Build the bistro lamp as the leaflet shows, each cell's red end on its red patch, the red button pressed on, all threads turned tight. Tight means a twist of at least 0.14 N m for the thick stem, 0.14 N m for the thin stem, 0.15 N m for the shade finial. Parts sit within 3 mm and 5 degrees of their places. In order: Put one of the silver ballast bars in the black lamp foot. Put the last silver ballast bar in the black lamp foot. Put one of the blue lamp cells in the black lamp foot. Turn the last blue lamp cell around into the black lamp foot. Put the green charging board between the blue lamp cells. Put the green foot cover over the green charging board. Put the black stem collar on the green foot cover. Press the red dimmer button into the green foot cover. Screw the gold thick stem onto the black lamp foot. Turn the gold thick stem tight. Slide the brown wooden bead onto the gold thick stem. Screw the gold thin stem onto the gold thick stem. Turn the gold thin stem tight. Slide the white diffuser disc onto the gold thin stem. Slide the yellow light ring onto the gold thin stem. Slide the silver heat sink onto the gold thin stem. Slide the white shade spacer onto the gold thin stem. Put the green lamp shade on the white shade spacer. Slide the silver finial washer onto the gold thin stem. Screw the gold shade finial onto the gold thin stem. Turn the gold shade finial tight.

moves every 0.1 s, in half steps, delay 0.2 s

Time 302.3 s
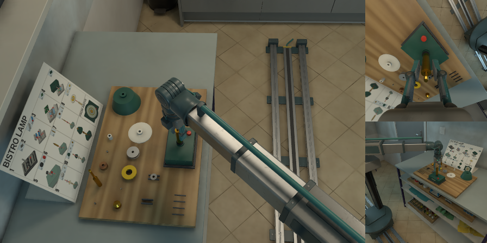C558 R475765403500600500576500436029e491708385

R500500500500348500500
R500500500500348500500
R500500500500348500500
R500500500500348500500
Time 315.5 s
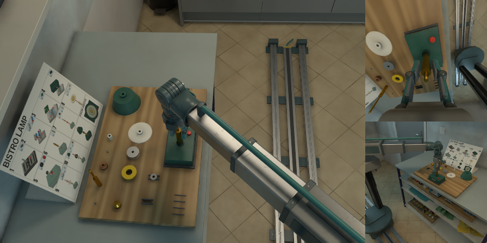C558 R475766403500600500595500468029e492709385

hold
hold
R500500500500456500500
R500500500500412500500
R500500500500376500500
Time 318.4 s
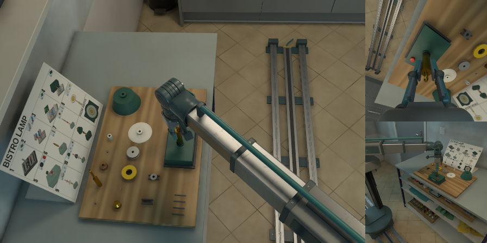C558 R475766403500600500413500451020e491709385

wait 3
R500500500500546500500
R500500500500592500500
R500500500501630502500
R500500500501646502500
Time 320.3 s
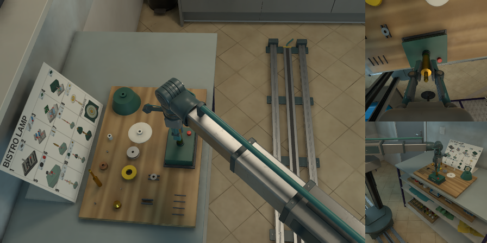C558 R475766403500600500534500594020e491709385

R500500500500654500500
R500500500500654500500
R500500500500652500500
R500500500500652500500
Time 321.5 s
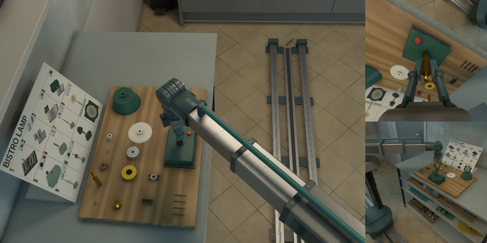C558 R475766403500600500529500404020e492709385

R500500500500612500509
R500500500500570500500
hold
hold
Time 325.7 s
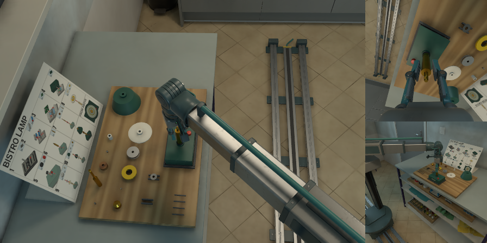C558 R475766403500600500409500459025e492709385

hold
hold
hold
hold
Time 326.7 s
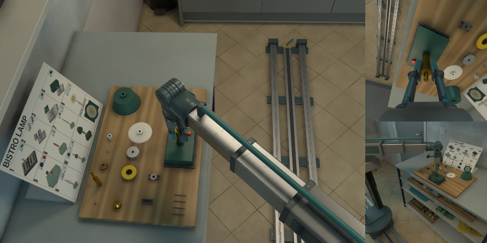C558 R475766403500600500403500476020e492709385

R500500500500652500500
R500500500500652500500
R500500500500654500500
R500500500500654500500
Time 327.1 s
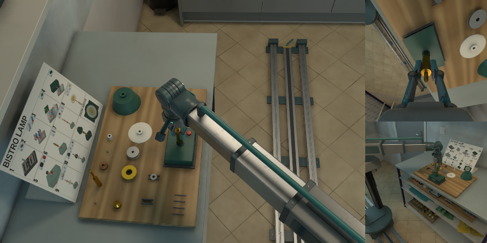C558 R475766403500600500416500554020e492709385

R500500500500654500500
R500500500500652500500
R500500500500652500500
R500500500500652500500
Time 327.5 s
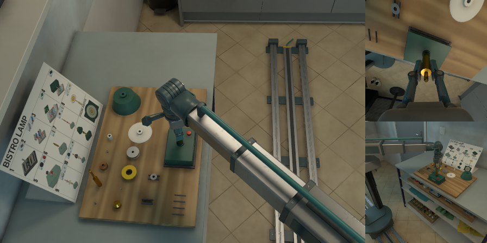C558 R475766403500600500484500599020e492709385

R500500500500652500500
R500500500500652500500
R500500500500654500500
R500500500500654500500
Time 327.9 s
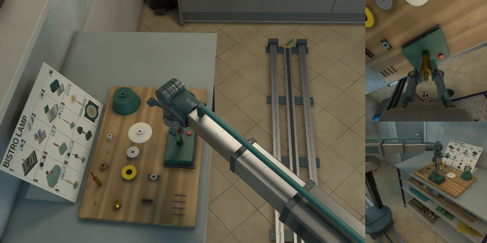C558 R475766403500600500562500579020e492709385

R500500500500654500500
R500500500500652500500
R500500500500652500500
R500500500500652500500
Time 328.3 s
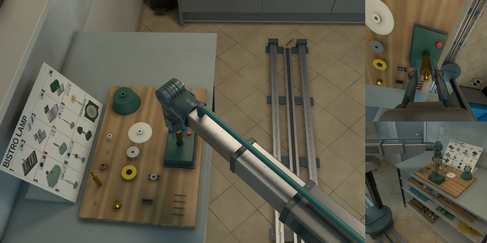C558 R475766403500600500600500507020e492709385

R500500500500652500500
R500500500500654500500
R500500500500654500500
R500500500500654500500
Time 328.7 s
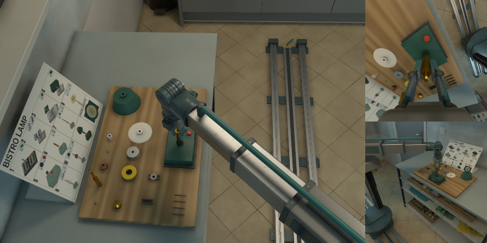C558 R475766403500600500573500431020e491709385

R500500500500652500500
R500500500500652500500
R500500500500648500500
R500500500500614500500
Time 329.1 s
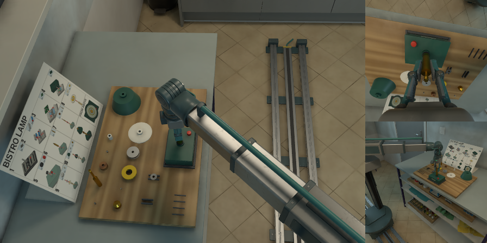C558 R475766403500600500499500400021e491709385

R500500500500572500500
hold
hold
R500500500500506500500
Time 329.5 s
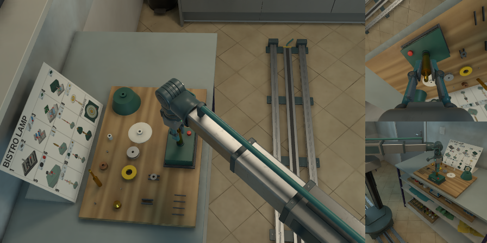C558 R475766403500600500444500417020e492709385

hold
hold
hold
R500500500500502500512
hold
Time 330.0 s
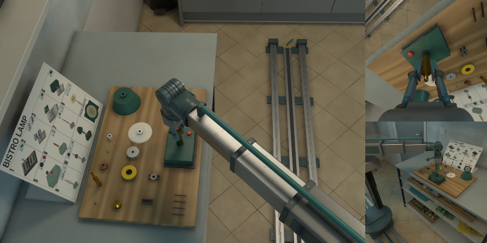C558 R475766403500600500441500419020e492709385

hold
hold
hold
hold
hold
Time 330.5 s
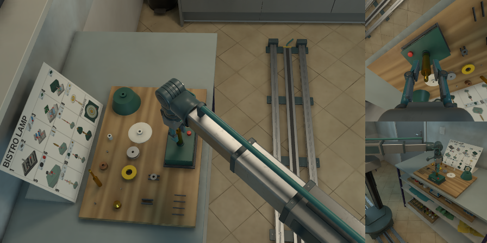C558 R475766403500600500441500420032e492709385

hold
R500476500500482500500
R500448500500460500500
R500408500500430500500
R500384500500410500500
R493386497500408500500
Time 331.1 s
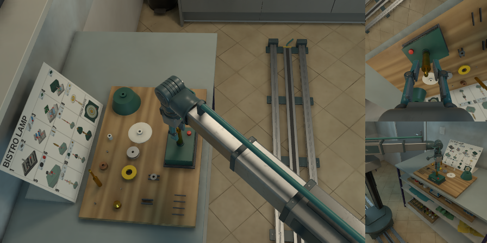C558 R475762404500600500450500413032e492707385

R479408495500414500510
R445442487500410500500
R407472481500396500500
R376496476500382500500
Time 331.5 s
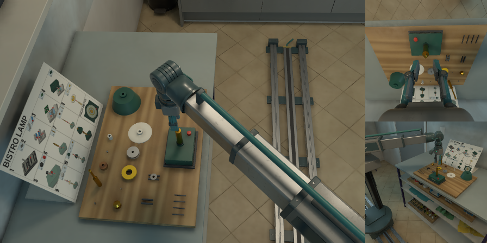C558 R473745403500600500497500400032e491692385

R361514471500370500500
R358528469500366500500
R358536469500364500500
R358546469500362500500
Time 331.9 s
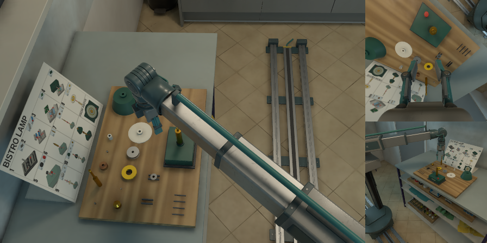C558 R455744399500600500557500418042e475689383

R360554470500362500500
R363564470500362500500
R368574470500362500500
R373588471498362501500
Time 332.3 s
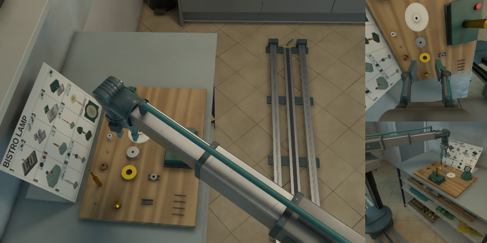C558 R432751395500600500598500479042e454695379

R385594474498370501500
R418576483498404501500
R454544490
hold
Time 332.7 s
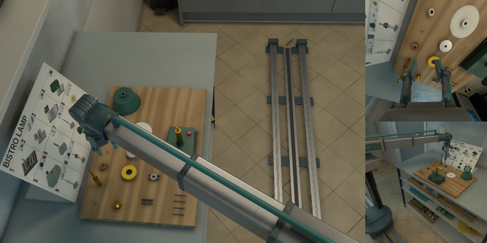C558 R413765390500600500587500550042e435706377

hold
hold
hold
R482546498500462500500
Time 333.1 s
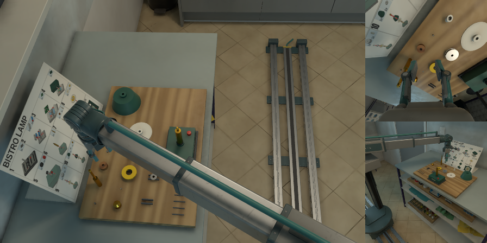C558 R409769390500600500578500563042e430711376

R467586494500430500500
R464608493500426500500
R478596496500446500500
R492562498
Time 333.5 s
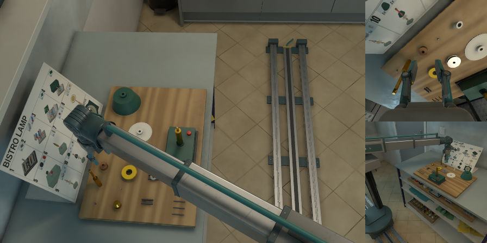C558 R406776389500600500563500578042e428716376

R499532498501488502500
hold
hold
hold
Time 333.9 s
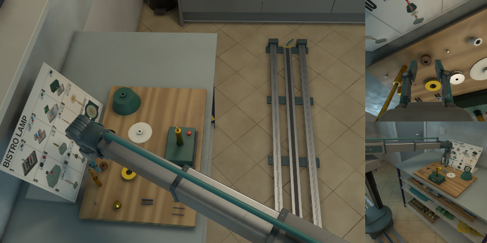C558 R404786389500600500548500587042e425727375

hold
R500516500
R500530500
R500534500
R500526500
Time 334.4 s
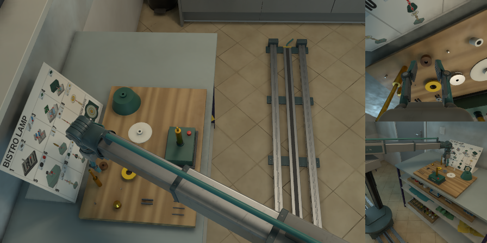C558 R404787389500600500548500588042e425727375

hold
hold
hold
R500502500500500500475
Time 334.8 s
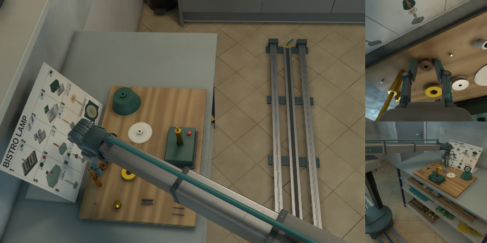C558 R404791389500600500548500588042e425732375

hold
hold
hold
hold
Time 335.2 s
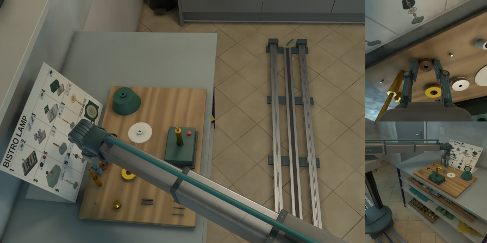C558 R404792389500600500548500588032e425732375

hold
hold
hold
R500486500
R500470500
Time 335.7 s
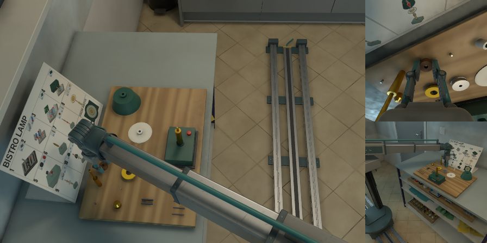C558 R404792389500600500548500588027e425732375

R509436503
R525406505
R554386511
R585380517
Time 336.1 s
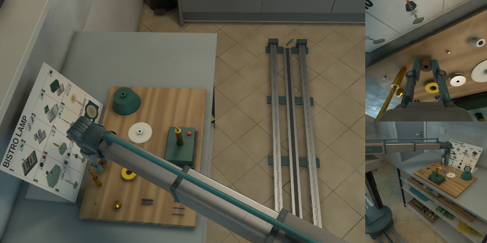C558 R405786389500600500548500588027e425728375

R611386523
R629394528
R640408530
R648418532
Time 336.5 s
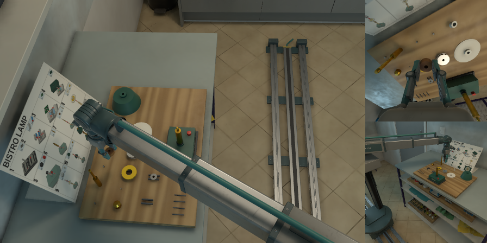C558 R418767391499600500548500588027e436712377

R652428531
R655434532
R659444534
R659454534
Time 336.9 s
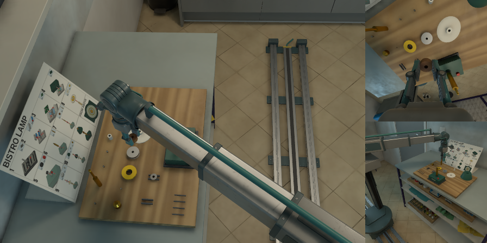C558 R441754396499600500548500588027e458700380

R650472531
R631488529
R593512519
R554528511
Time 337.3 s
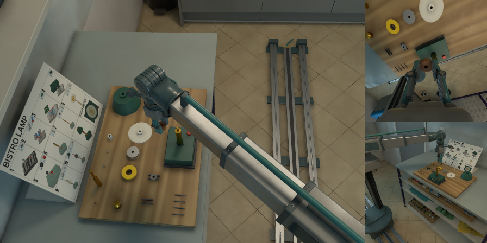C558 R466747402499600500548500588027e481693383

R523530506
hold
R503508501
hold
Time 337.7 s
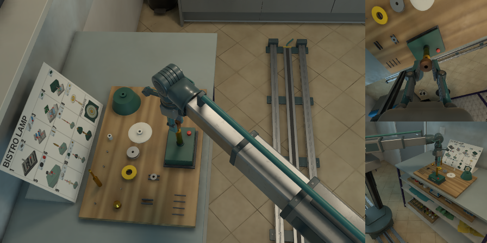C558 R475751403500600500548500588027e491695385

hold
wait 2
R500504500
R500506500
R500510500
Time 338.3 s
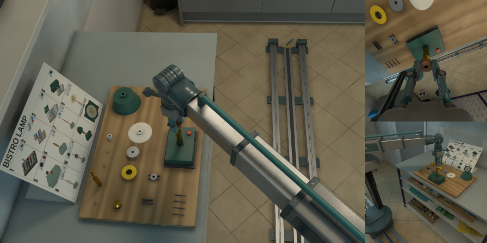C558 R475751403500600500548500588027e492696385

R500512500
R500514500
R500514500
R500514500
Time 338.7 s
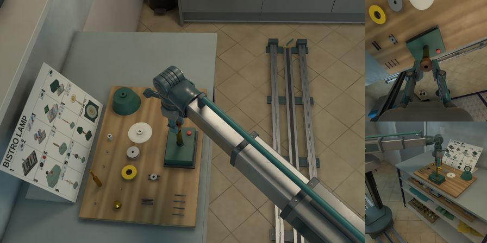C558 R475753403500600500548500588027e492697385

R500514500
R500514500
R500514500
R500514500
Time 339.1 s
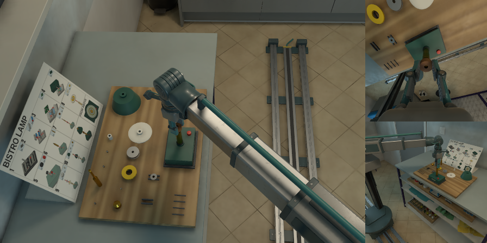C558 R475755403500600500548500588027e492699385

R500512500
R500510500
R500508500500500500512
hold
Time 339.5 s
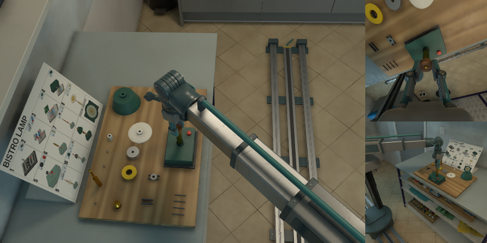C558 R475757403500600500548500588027e492701385

hold
hold
hold
hold
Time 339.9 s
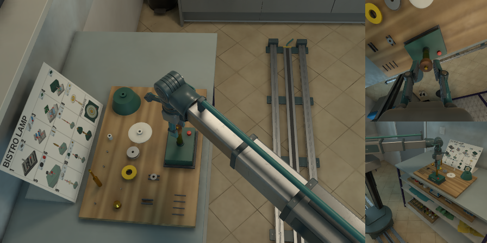C558 R475758403500600500548500588039e492702385

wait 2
R500478500500494500500
R496456498500488500500
R472438488500478500500
R443432474500472500492
R408444459500464500500
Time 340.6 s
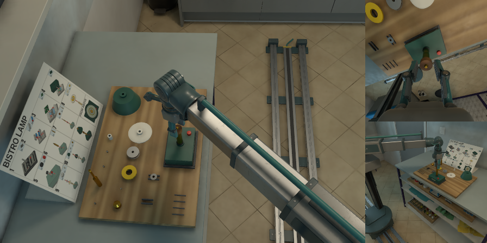C558 R475756403500600500546500589039e492700385

R382458448500458500500
R364474440500454500500
R357486436500452500500
R354496435500450500500
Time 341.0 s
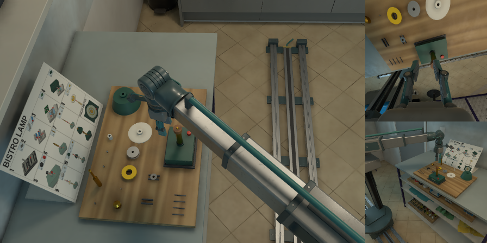C558 R463746398500600500530500595031e481692381

R354504433500450500500
R355512434500450500500
R355518434500450500500
R357524436498452501500
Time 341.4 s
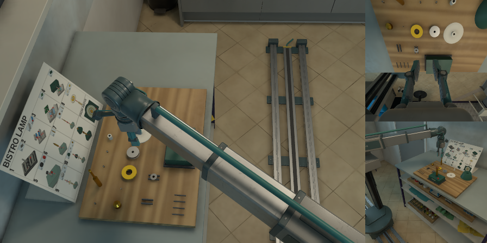C558 R440745388500600500503500600031e460690373

R359530437498452501500
R369538440498456501500
R386546447500462500500
R420552465500474500500
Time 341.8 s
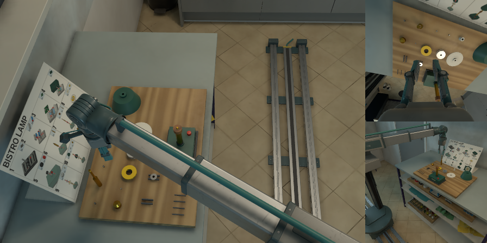C558 R418748378500600500476500597031e439693365

R455552480
R483538492
hold
hold
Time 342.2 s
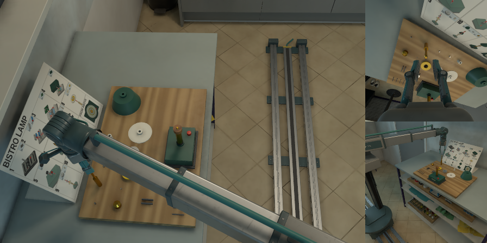C558 R403756372501600500460500592031e424700359

hold
R500502500
hold
hold
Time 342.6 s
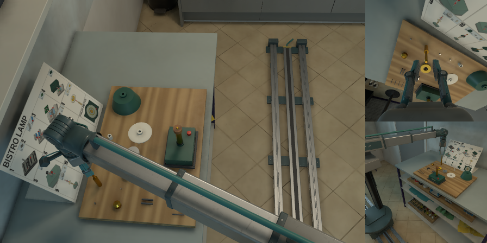C558 R402758371500600500460500592031e424702359

R500526500
R500552500
R500588500
R498606501
R500608500
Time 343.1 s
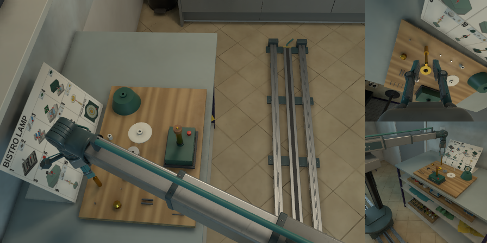C558 R402763371500600500460500592031e424705359

R500592500
R500564500
R500538500
hold
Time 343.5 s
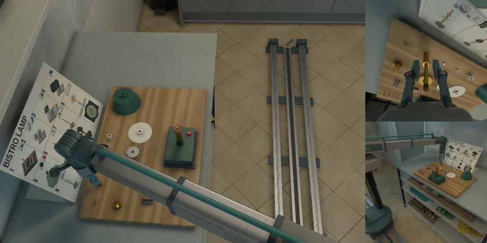C558 R402779371501600500460500592031e424719359

R500508500
hold
R500500500500500500477
hold
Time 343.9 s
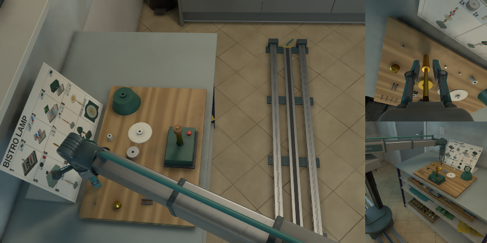C558 R402783371500600500460500592031e424724359

hold
hold
hold
hold
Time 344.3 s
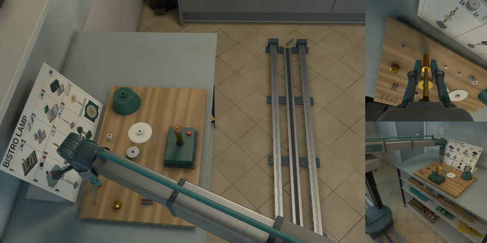C558 R402783371500600500460500592017e424724359

hold
hold
R500488500
R500472500500498500500
R507438503500490500500
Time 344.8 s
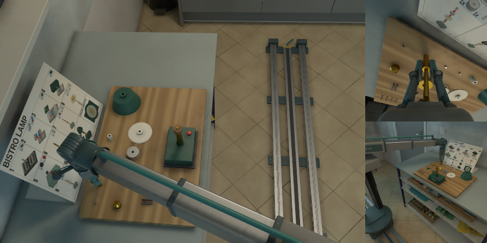C558 R402783371500600500460500592016e424724359

R516410506500478500500
R541390518500458500500
R569382530500440500500
R595388544500426500500
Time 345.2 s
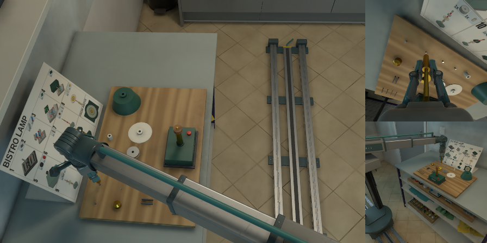C558 R403773372500600500454500589016e425717359

R613398551500418500500
R623412556500414500500
R632424557500412500500
R636432560500410500500
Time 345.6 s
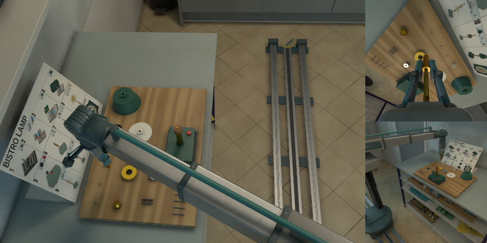C558 R418755378500600500423500564016e437701364

R638440560500408500500
R641446563500408500500
R643452564502410499500
R643458564502412499500
